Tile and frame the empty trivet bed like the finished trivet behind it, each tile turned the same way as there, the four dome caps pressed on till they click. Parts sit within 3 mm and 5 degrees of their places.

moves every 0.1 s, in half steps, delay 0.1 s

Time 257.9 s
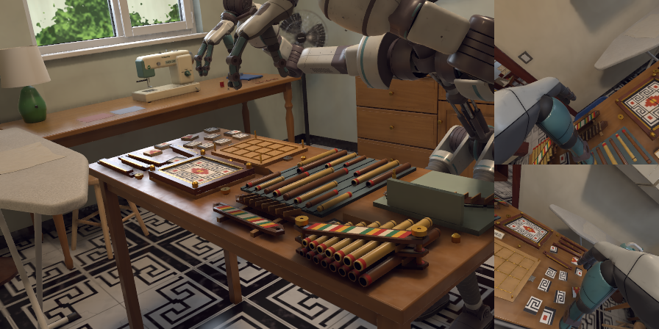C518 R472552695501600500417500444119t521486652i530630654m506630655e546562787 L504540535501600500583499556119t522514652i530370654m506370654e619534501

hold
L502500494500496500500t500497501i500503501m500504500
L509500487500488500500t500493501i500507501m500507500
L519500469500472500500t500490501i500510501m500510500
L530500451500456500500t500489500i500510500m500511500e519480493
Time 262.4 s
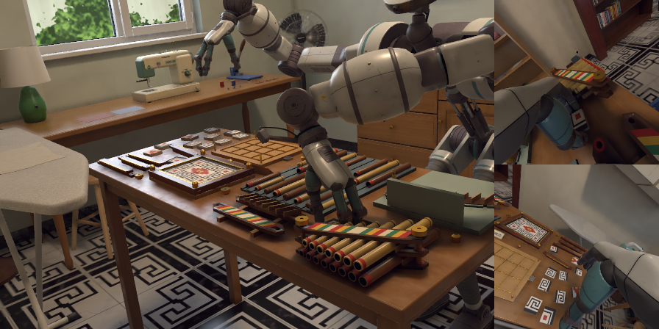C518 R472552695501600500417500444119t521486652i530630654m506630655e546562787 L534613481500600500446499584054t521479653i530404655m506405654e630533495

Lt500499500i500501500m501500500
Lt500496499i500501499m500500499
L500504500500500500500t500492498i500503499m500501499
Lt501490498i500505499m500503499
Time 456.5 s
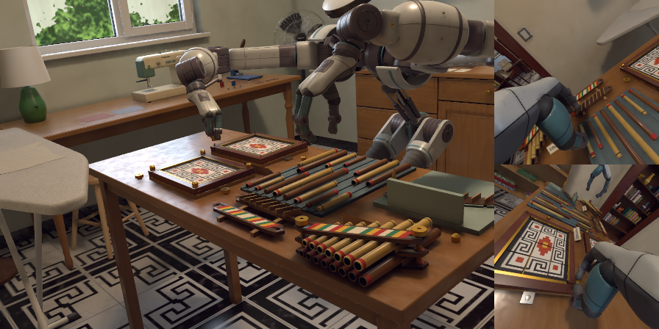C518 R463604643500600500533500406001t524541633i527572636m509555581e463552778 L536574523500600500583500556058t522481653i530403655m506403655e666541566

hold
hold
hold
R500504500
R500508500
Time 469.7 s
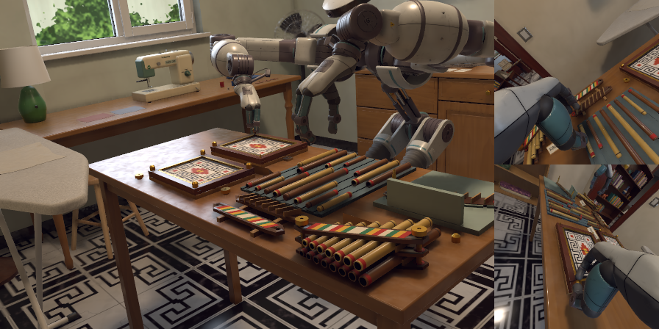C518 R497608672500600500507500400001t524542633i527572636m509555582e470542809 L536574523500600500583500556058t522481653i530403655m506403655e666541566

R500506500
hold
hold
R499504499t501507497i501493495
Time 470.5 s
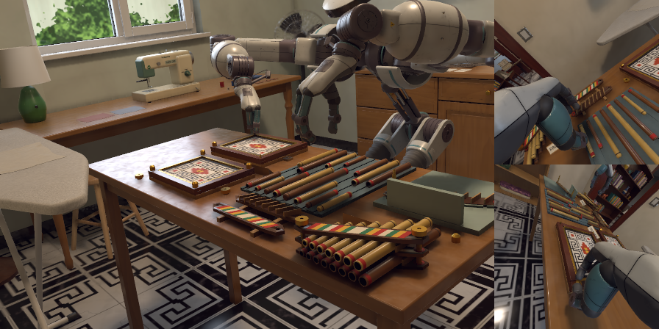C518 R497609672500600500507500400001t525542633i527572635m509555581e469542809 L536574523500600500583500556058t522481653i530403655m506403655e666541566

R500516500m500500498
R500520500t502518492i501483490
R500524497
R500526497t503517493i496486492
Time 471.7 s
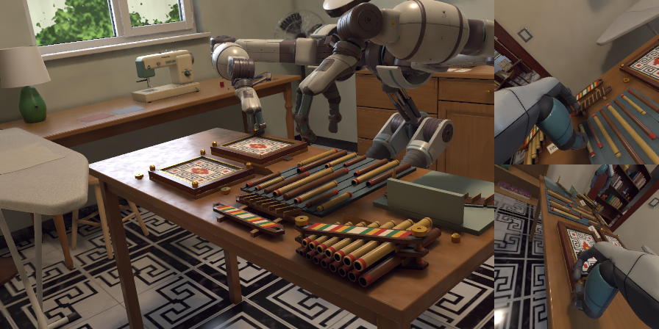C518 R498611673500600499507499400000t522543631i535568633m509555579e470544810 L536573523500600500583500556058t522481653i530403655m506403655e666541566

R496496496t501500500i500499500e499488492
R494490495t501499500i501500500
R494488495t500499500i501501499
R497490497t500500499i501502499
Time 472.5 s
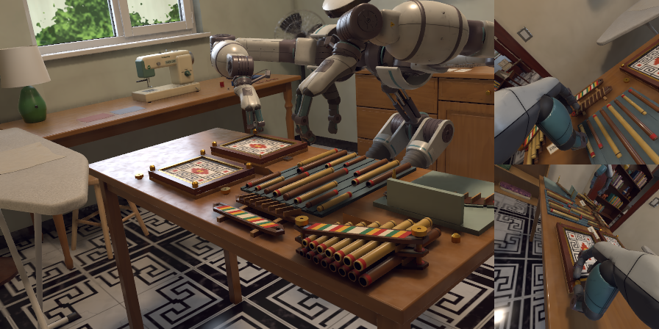C518 R497608672500600500507500400006t522538632i534574634m509555582e470542809 L536574523500600500583500556058t522481653i530403655m506403655e666542566

Rt501500500i494504501m500500507
Rt501501500m500499506
Rm500500505 Lt500503501i499495501m500505498
Ri499500500 Lt500513501i497485501m500525485
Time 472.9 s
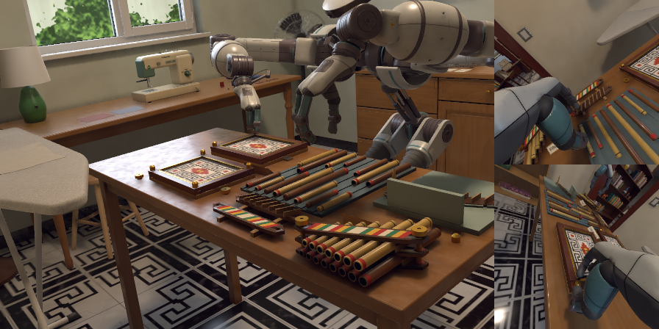C518 R497608672500600500507500400010t524536633i527580635m509554591e470542809 L536574523500600500583500556058t522481653i530403655m506403655e666542566

Rm500500501 Lt500522500i494476500m501535466
Lt500526498i493477498m502534449
Lt500520497i495485497m502517457
Lt500512498i497492498m501506478
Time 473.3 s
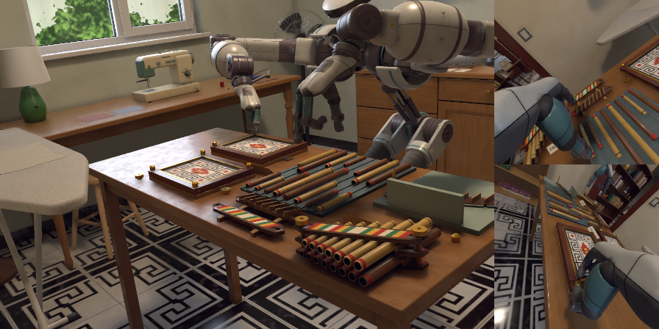C518 R497608672500600500507500400010t524537633i526580635m509554593e470542809 L536574523500600500583500556076t521506653i523376655m508443610e666542566

Lm500502492
Lm500500496
R500498500 L501500499t500493501i500501500m500500496
R500488500 L509500490500494500500t500489501i500503501
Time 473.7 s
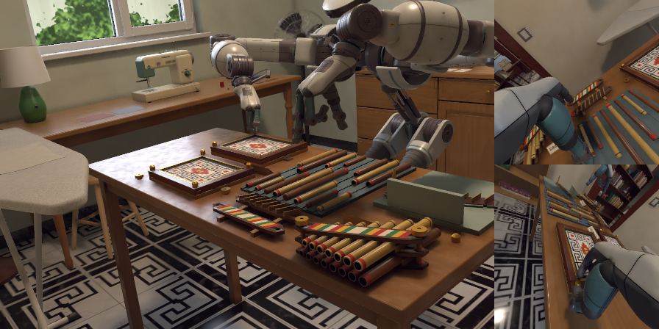C518 R497608672500600500507500400010t524537633i526580635m509554593e470542809 L536574523500600500583500556085t521514652i521372653m508446594e666542566

R500474500 L520500478500484500500t500487501i500506501
R499452501500502500500 L537500455500470500500t500489500i500507500e517494505
R495430503500504500500 L553500437500456500500t500490500i500509500
R489410509500512500500e512462513 L567498421500444500500t500489500i500509500
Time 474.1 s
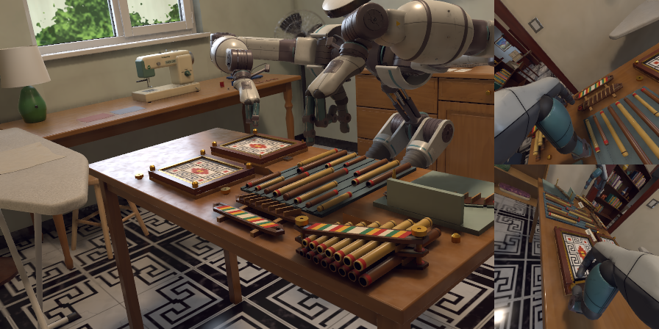C518 R497601672500600500506500400010t524537633i526580635m509554593e470540810 L541574516500600500573500569064t522498653i522381655m508446593e668542567

R480398517500522500500e517458523 L577502410500438500500t500491499i500510500
R465402528500536500500e523456531 L581500406500434500500t501490493i500511499
R451416537500550500500e521478537 L581502406499434499500t502488485i500511493
R442438545500560500500e517500539 L579498404499434499500t502490483i501510488
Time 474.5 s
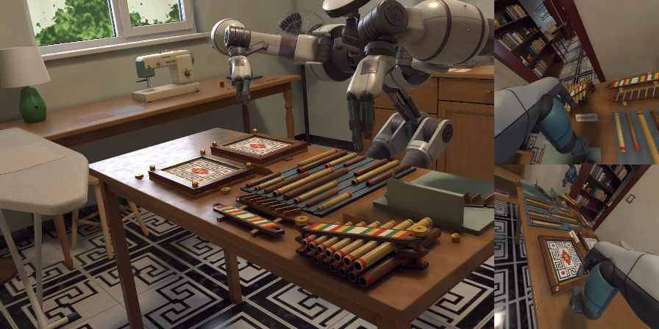C518 R490579678500600500481500402010t524537633i526580635m509554593e475531817 L560574495499600501529499596040t523482646i522397653m508446593e672542568

R435464549500566500500e512514532 L579500404497434497500t501494487i502509484
R432486552500568500500e509522524 L579504404497434497500t501495494i503509487
R434496548501566501500e507510522 L578510406499434499500t500493498i502509493
R440500543501560501500 L573534412500438497500t500490499i502509497
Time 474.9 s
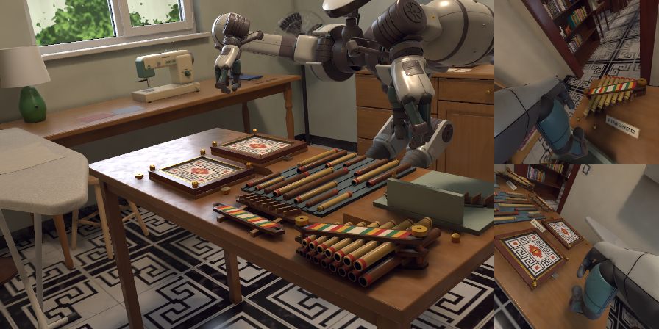C518 R477573687501600499442500419010t524537633i526580635m509554593e476534822 L576574478499600501487499599027t524475634i524409636m508446593e669541567

R451500537501550501500 L563562422498446496500i501506500
R465502525501536501500 L549590439497460497500i501505500
R478502515501522501500 L534606458499472499500t500500499i500505500e484524494
R490502505501510501500 L521608476499482499500t500501500e488524495
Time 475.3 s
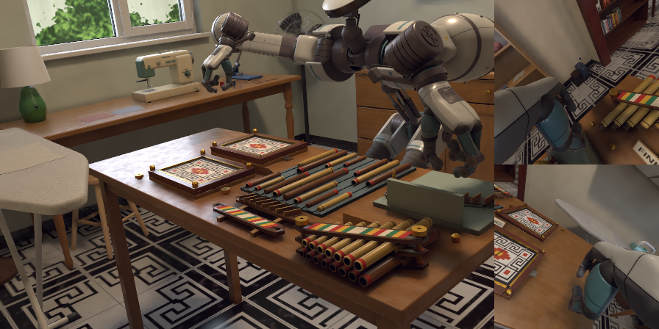C518 R468573694501600499418500442010t524537633i526580635m509554593e478534825 L589591463499600501452499588014t524466633i526418635m508446593e661544565

L511594488499490499500t500499500e494522498
R500502500 L504568496t500497500i500501500e499518499
L501542499t501500500i500501500
L500518500t500498499i500504499m500500498
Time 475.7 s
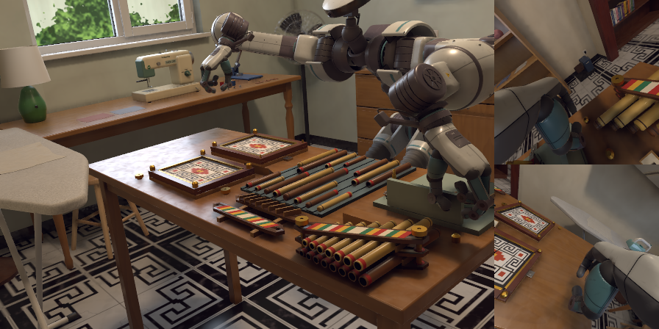C518 R467573694500600500417500444010t524537633i526580635m509554593e477534824 L590606461500600501448499585012t524465633i526420635m508446593e660547565

Lt500498500i500501500m500499500
Lt500498500i500501500m501500500
Lt500499501i500498501m500500501
L499500499i500499500
L498504493
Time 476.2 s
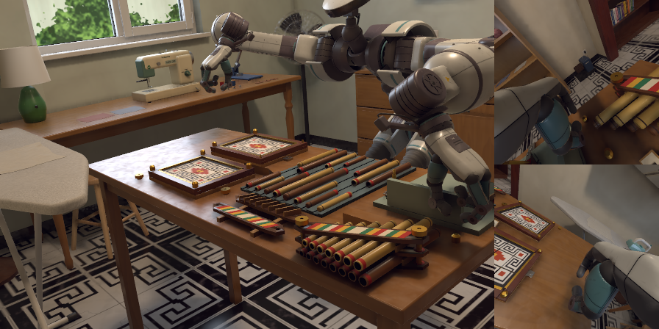C518 R467573694500600500418500443010t524537633i526580635m509554593e477533824 L591607461500600500448500586010t524464633i526421635m509446592e660548565

L496508486
L495514485
L494518489
L498526493
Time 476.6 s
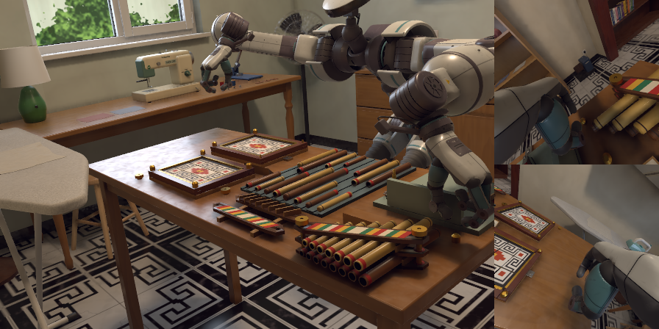C518 R467573694500600500418500443010t524537633i526580635m509554593e477533824 L590609459500600501448499586010t524464634i526421635m508446593e658549564

L500530497
L500530500
L500526500
L500520500
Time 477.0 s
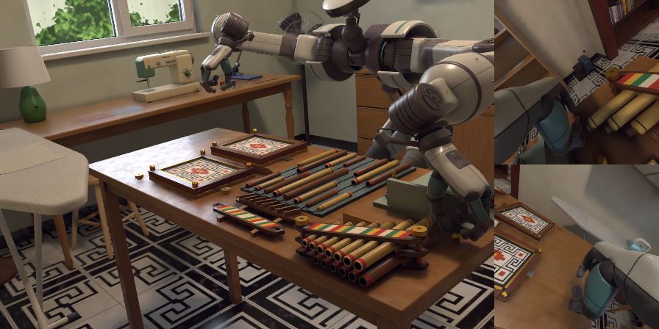C518 R467573694500600500418500443010t524537633i526580635m509554593e477533824 L590615458500600500448500585010t524464634i526421635m508446593e657551564

L500512500
L500506500
hold
hold
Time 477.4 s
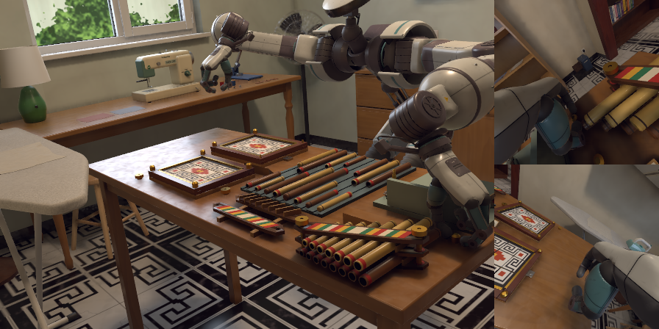C518 R467573694500600500418500443010t524537633i526580635m509554593e477533824 L590618458500600500448500586010t524464634i526421635m508446593e656552564

hold
L500498500t500496499i500503500
L500496500t499495499i500505500
Lt500495500
Li501505500
Li500505500
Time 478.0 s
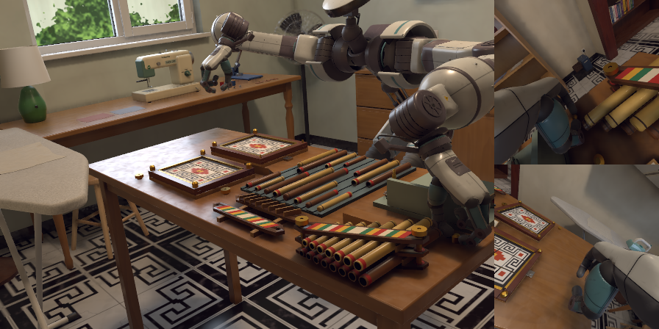C518 R467573694500600500418500443010t524537633i526580635m509554593e477533824 L590617458500600500448500586004t524459633i526425635m508446593e657552564

Lt500502500i500501500
Lt500499498i500501498m500500498
Lm500501496
Lt500496499i500503499
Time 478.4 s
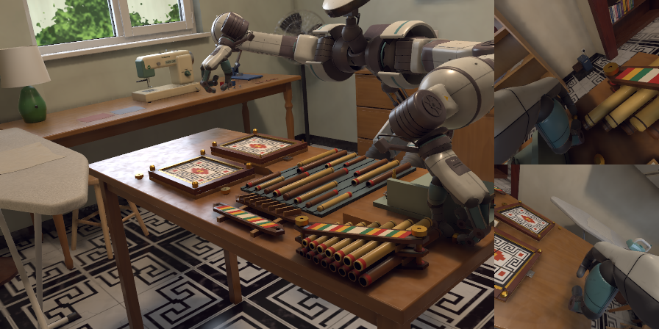C518 R467573694500600500418500443010t524537633i526580635m509554593e477533824 L590617458500600500448500586003t524460633i527427635m508446592e657552564

Lm500500496
L500498500m500500496
L500486500m500500496
L499470501t501497499i501504499m500500496
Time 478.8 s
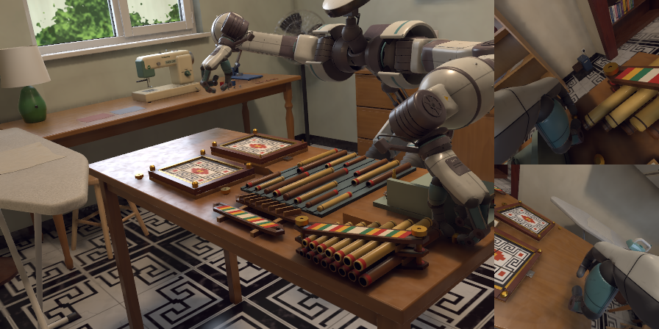C518 R467573694500600500418500443010t524537633i526580635m509554593e477533824 L590617458500600500448500586001t524458633i527427635m508446587e657552564

L498442509500502500500m500500497e510474504
L494418519500508500500m500499497
L488404543500516500500
L482414569500526500500
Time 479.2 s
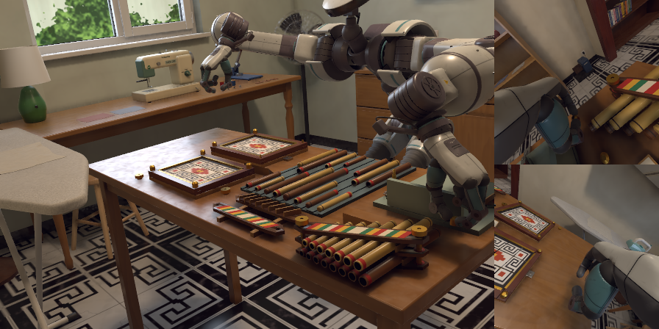C518 R467573694500600500418500443010t524537633i526580635m509554593e478533824 L589606460500600500450500587001t524458633i527428636m508446583e659547564

L473438594500536500500
R500500500 L468466608500544500500
L466486617501546499500
L463496620503548500500
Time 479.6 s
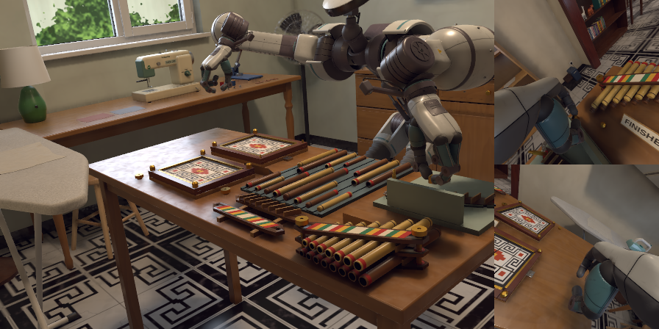C518 R467573694500600500418500443010t524537633i526580635m509554593e478533824 L583592478500600499473501596002t524458633i527428636m508445581e673547568

Re501500501 L464502623503548500500e556508518
L464502623503548500500e549506517
L464500623504548501500
L462502621504548501500
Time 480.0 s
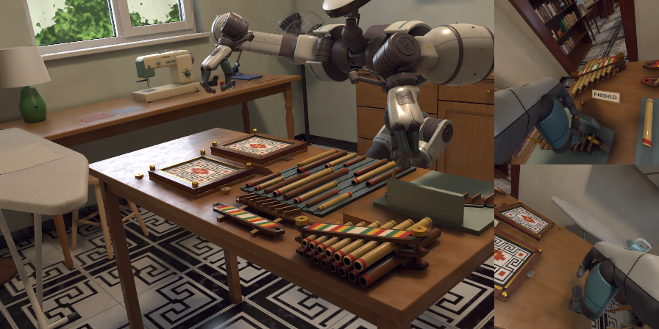C518 R467574694500600500418500443010t524537633i526580635m509554593e478533824 L575592503501600498507502600001t524458633i527428636m508445581e685549571

L465504621503548500500
L462502621503548500500
L464502623504548501500
L461500623504548501500
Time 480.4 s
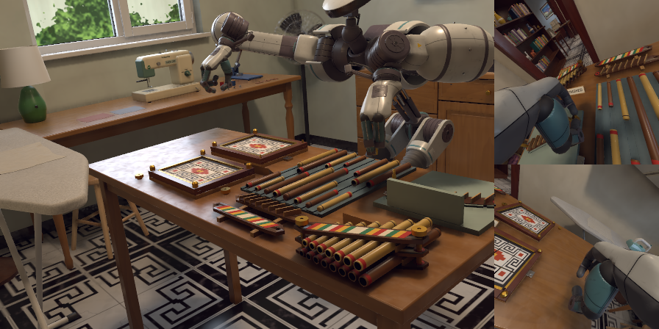C518 R467573694500600500418500443010t524537633i526580635m509554593e478533824 L567592528501600498541501591001t524458633i527428636m508445581e691551574

L464502623503548500500
L464502623503548500500e497494497
L462502621503548500500e493492496
L462502621503548500500e484492494
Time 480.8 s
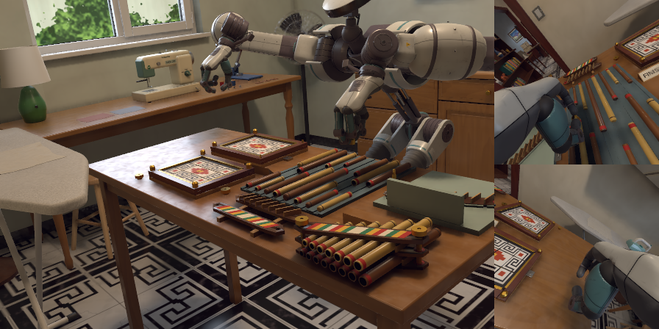C518 R467574694500600500418500443010t524537633i526580635m509554593e478533824 L559592554501600499569501572001t524458633i527428636m508445581e692552574

Re500504500 L464504623503548500500e480490493
L462502621504548501500e472488489
L462500621504548501500e462486488
L464502623503548500500e455484484
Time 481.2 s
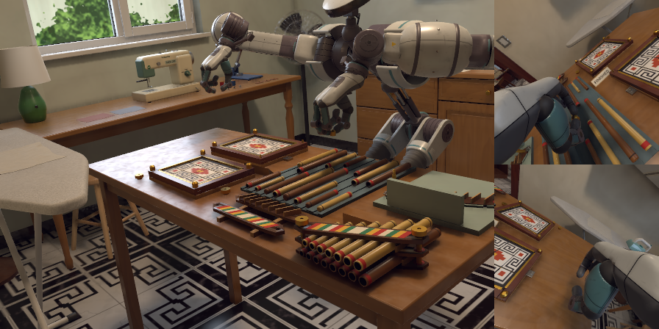C518 R467574694500600500418500443010t524537633i526580635m509554593e478533824 L551592579500600499590500544001t524458633i527428636m508445581e688549572

L464502623503548500500e447476485
L462502621503548500500
L462508621503548500500
L463522617503546500500
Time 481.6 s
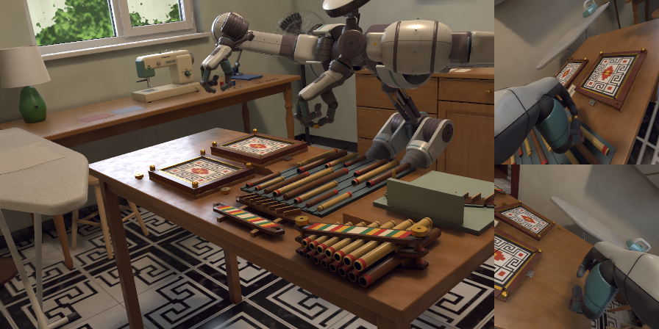C518 R467573694500600500418500443010t524537633i526580635m509554593e478533824 L542592605500600499599500511001t524458633i527428636m508445581e676545569

L469540598503538500500
L478554574503528500500e447498490
L488550543503516500500
L495534517501508501500
